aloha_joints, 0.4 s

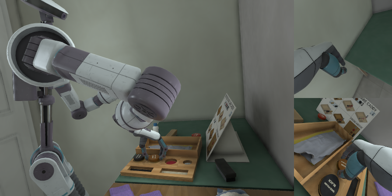R joints 70 52 -111 135 13 -94 121, 406 -182 41, 0 -1 -100, 90 -43 0, 47, tips 22 24 153, 30 91 154, 5 93 154. L joints 20 43 -7 118 24 -88 39, 610 392 181, 0 0 -100, -95 -31 0, 0, tips 22 -44 153, 25 -72 155, 8 -54 93. Torso joints 560. Base. Camera 72 -1059 475, 36 92 -15, 92 -38 -13
[0.355, 0.743, -0.126, 2.058, 0.427, -1.539, 0.683, 0.00, 0.022, -0.044, 0.153, 0.025, -0.072, 0.155, 0.008, -0.054, 0.093, 1.215, 0.911, -1.930, 2.350, 0.225, -1.638, 2.116, 0.40, 0.022, 0.024, 0.153, 0.030, 0.091, 0.154, 0.005, 0.093, 0.154, 0.560, 0.000, 0.000, 0.000]

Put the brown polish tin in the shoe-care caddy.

[0.355, 0.743, -0.126, 2.058, 0.427, -1.539, 0.682, 0.00, 0.022, -0.044, 0.154, 0.025, -0.072, 0.155, 0.008, -0.054, 0.093, 1.215, 0.911, -1.929, 2.349, 0.226, -1.636, 2.116, 0.46, 0.022, 0.020, 0.153, 0.030, 0.095, 0.154, 0.005, 0.098, 0.154, 0.560, 0.000, 0.000, 0.000]
